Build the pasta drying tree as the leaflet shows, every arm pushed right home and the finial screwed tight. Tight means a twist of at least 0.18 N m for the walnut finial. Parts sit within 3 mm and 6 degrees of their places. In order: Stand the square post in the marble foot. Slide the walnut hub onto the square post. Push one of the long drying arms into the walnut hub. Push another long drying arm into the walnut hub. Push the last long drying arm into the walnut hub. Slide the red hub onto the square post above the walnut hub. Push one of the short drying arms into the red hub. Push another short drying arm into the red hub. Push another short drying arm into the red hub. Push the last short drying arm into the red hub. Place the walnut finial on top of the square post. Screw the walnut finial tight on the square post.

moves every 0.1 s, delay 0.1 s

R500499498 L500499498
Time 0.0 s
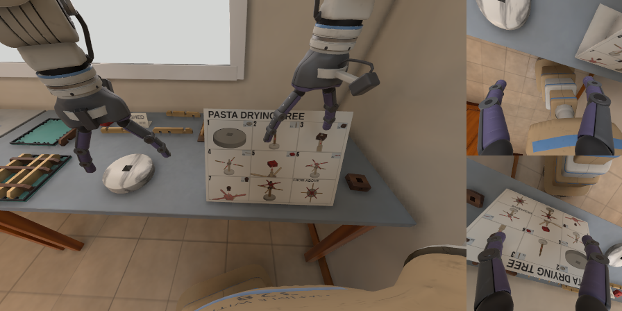C546 R535553315500600500404499471126t500426646i500574647e583485289 L444563303500600500596500529126t500575646i500426647e415492257

R500496498 L500497498
R500491499e498493501 L499491498e502493501
R499484499e498485501 L499484498e501486500
R499477498e497479500 L500477499e502480500
R500473498e496477498 L500474498e505478499
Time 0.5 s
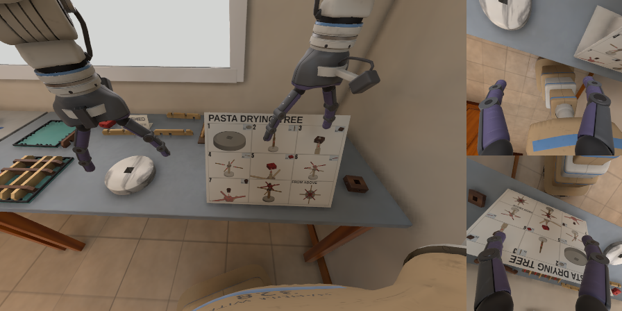C546 R535552315499600500404499471126t500426646i500574647e583486289 L444562304500600500596500529126t500575646i500426647e415493257

R500474498e496477498 L500474498e505478499
R499475498e497478499 L500475499e504479499
R499478499e497479500 L500478499e503480500
R500478499e498479501 L499478499e502480500
R500478499e498479501 L499478498e502480501
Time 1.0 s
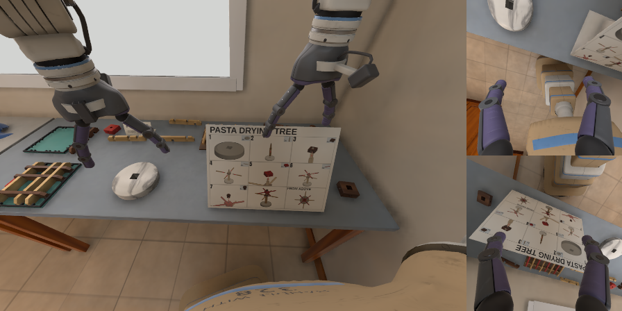C546 R535551317499600499404499471126t500426646i500574647e582485289 L443561305500600500596500529126t500575646i500426647e416493258

R499477498e498479501 L500478498e502480501
R499477498e498479501 L500478499e502480501
R500478499e498479501 L499478499e502480501
R500480499e498479502 L499479498e501480501
R499485498e500483504 L500486498e498484502
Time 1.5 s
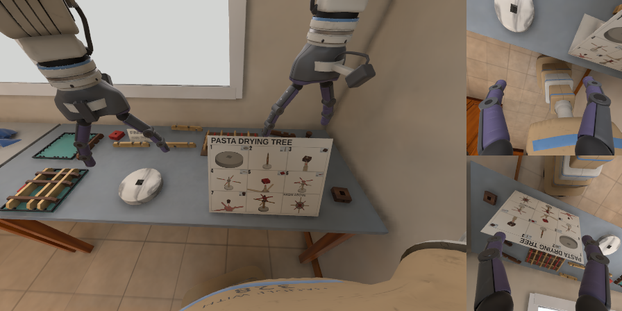C546 R535551318500600500404499471126t500426646i500574647e581485289 L443562306500600500596500529126t500575646i500426647e417493258

L500493499
R500498499
hold
hold
hold
hold
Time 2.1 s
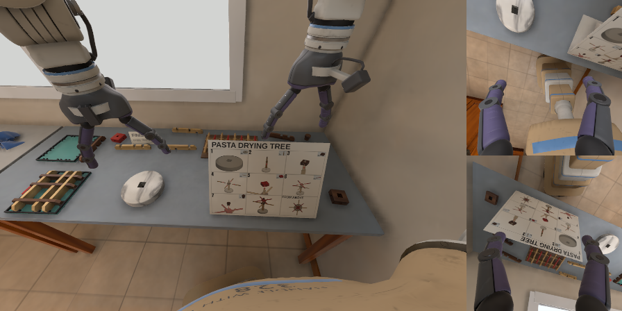C546 R534553318500600499404499471126t500426646i500574647e582485290 L443563306500600500596500529126t500575646i500426647e416493259

B505494501
L499499498 B514484503
B523473505
B531465507
B535459508
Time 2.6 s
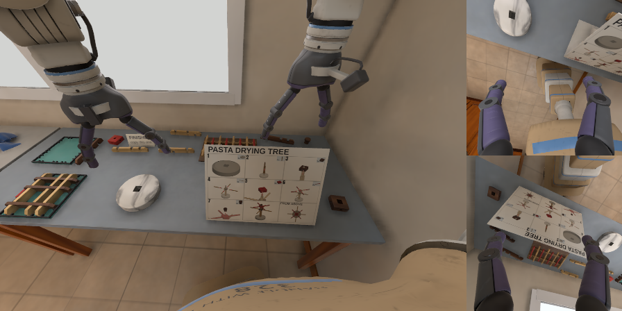C546 R535553319500600500404500471126t500426646i500574647e581485290 L443563307500600500596500529126t500575646i500426647e416493259

B535460508
B532464507
B524473505
B515482504
hold
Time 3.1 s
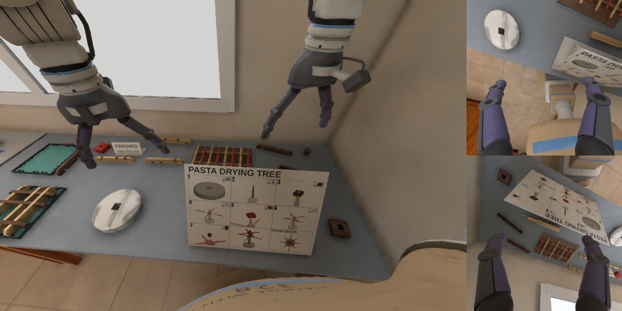C546 R534553317499600499404499471126t500426646i500574647e580485288 L442563306500600500596500529126t500575646i500426647e414492256

hold
hold
hold
hold
R499500502500505500500t500510500i500490500e495498499 L500499500
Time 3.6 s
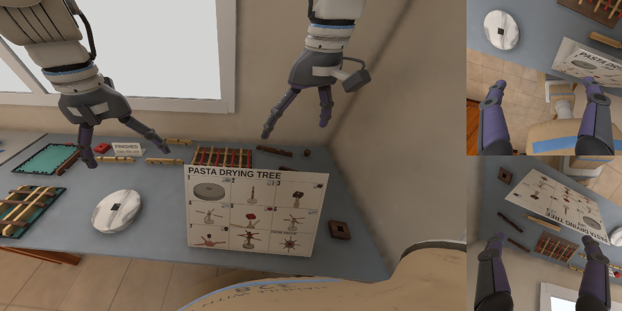C546 R534553318500600500404499471126t500426646i500574647e582485291 L443563306500600500596500529126t500575646i500426647e416493259

R495500503500511500500t500512500i500488500e491495497
R490501508500521500500t500511500i500489500e484494497
R487503514500529499500t500508499i500490499e478495499
R485504518500536499500t500506500i500489500e474499504
R484505521500541499500t500505500i500489500e473503508
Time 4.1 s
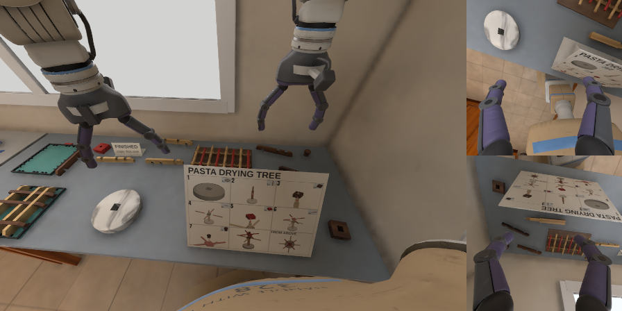C546 R530555323501600499400501506100t500441646i500558647e576483289 L443563306500600500596500529126t500575646i500426647e416493259

R483506522500544500500t500506500i500488500e472507511
R484506521501544500500t500507500i500489500e472507510
R484508520501543500500t500508500i500489500
R486511518500540502500t500508500i500488500
R491522515500534506500t500508500i500488500
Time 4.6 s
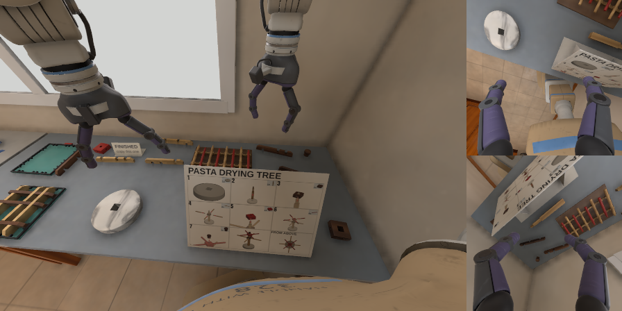C546 R522559335500600497434502575074t500451646i500541647e562486294 L443563306500600500596500529126t500575646i500426647e416492259

R496535512499530511500t500508500i500488500
R502548507499523516500t500508500i500495500
R505557504499519521500t500511500i500494500
R506561501498517523500t500512500
R506562500497516524500t500501500e559561509
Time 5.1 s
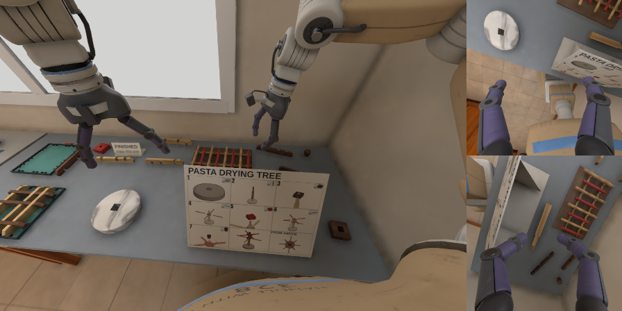C546 R520583340474597499476495597047t500465646i500528647e580504308 L443563306500600500596500529126t500575646i500426647e416492258

R505561500496514523500t500509498i500484496e552558500
R505562500495514523500t500505500i500499500e544559495
R504556500496511521500t500512498i500487496e531554492
R504552499497508518500t500501500i500507501e522548492
R503545499499505514500e512539494
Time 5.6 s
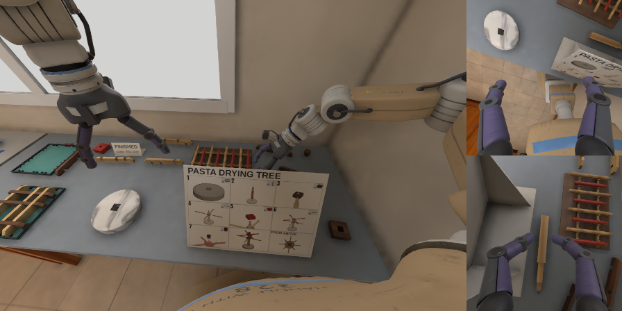C546 R522615342440580501502500600024t500477645i500517645e604534309 L443563306500600500596500529126t500575646i500426647e415492258

R502539498501502511500t500496501e505530496
R501537497501501509500i500504501
R501534498501500508500
R501532498502500507500
R501527498502500506500
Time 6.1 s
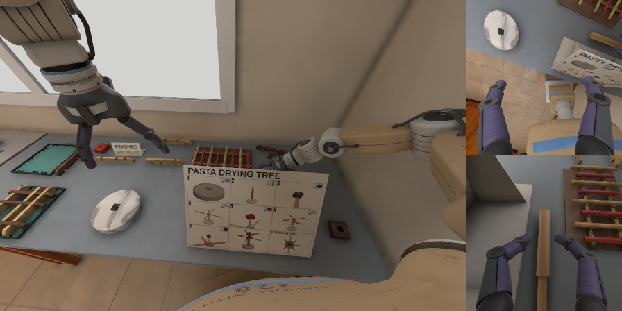C546 R523636342427569503505502600036t500473646i500526646e606551307 L443563306500600500596500529126t500575646i500426647e415493259

R500518498501500505500
R499511498501500503500
R499504498
hold
hold
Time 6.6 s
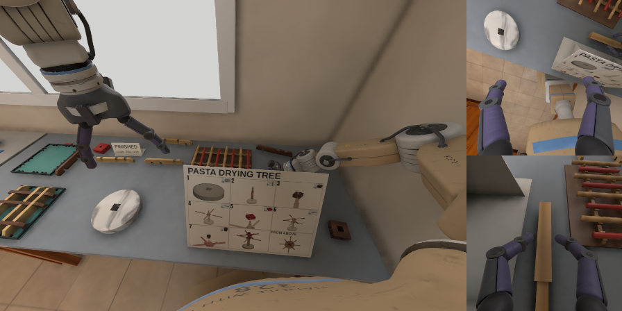C546 R523643342424565504505500600036t500473646i500526647e605559306 L443563306500600500596500529126t500575646i500426647e415493259

hold
hold
R499497499
R499496499
hold
R499498498
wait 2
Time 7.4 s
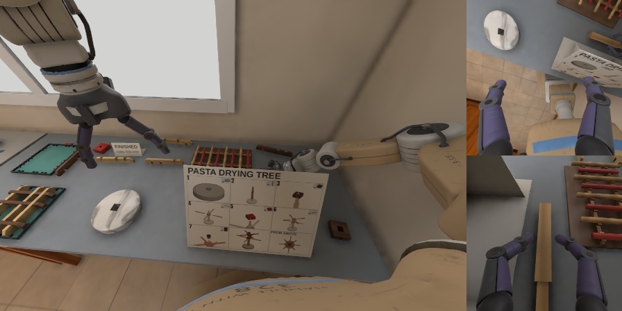C546 R523643341424565504506500600036t500473646i500526647e605558306 L443563306500600500596500529126t500575646i500426647e415493259

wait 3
R502502499
R504506499501500501500
R503511499
R501516499
R500516499
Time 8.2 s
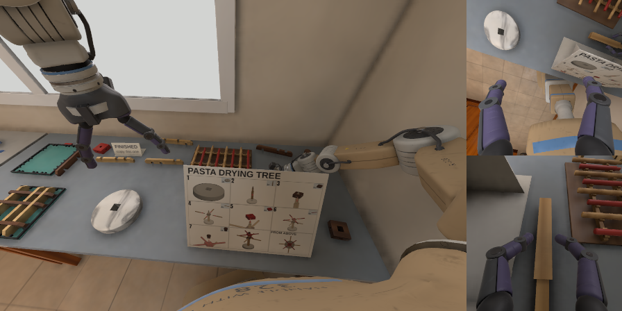C546 R524647342423564504505500600036t500473646i500526647e605560306 L443563306500600500596500529126t500575646i500426647e415493259

R500512498
R500506499
hold
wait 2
Rt500505500i500495500
hold
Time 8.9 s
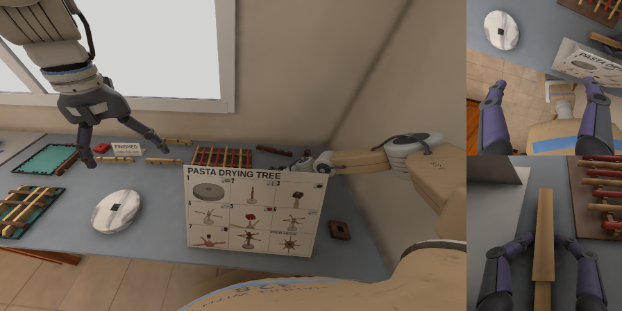C546 R524652342423564504505500600036t500473646i500526647e602564306 L443563306500600500596500529126t500575646i500426647e415493259

Rt500505500i500495500
Rt500505500i500495500
Rt500505500i500495500
Rt500506498i500491497
Rt500518492i500472487
Rt500529484i500457474
R499494498t500532482i500454470
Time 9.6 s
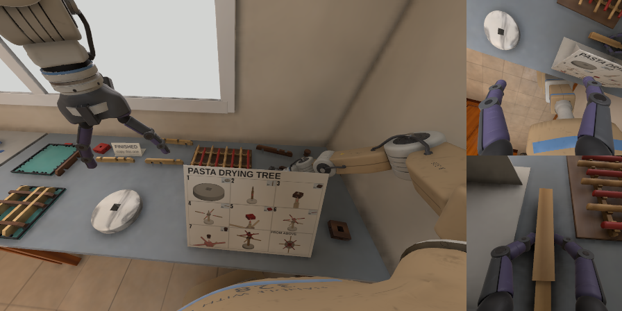C546 R524652342423564504506500600023t500480646i500520646e602564306 L443563306500600500596500529126t500575646i500426647e415493259

R499485498t500532482i500454469e502490503
R499472499500500499500
R498457499499500497500
R496447499499500494500
R494441499499499491500
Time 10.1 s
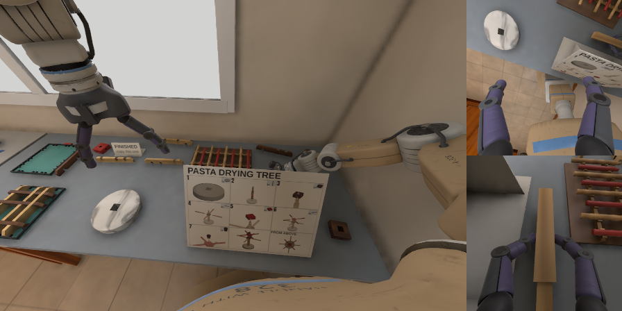C546 R524641341424565505506500600021t500482645i500519646e606557306 L443563306500600500596500529126t500575646i500426647e415492258

R493441498500498488500e498459506
R492440498501496485500e488454509
R493438498502493482500e480450511
R493437497504490480500e470448511
R494438496505488479500e462447509
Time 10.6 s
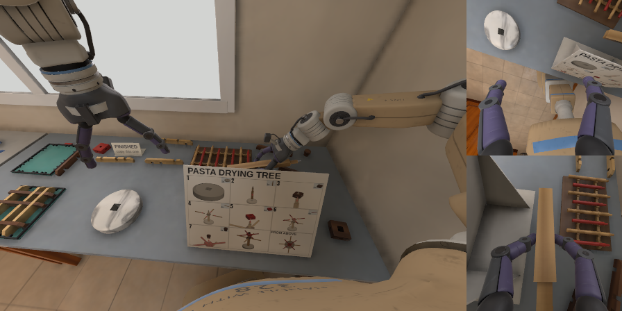C546 R521611341441581502501498600021t500482645i500519646e605534308 L442563306500600500596500529126t500575646i500426647e415492259

R494437496505487478500e453443505
R493438496504486478500e445443499
R493439496503485478500e438445492
R493440496502485479500e431449485
R493442495500486480500e424452475
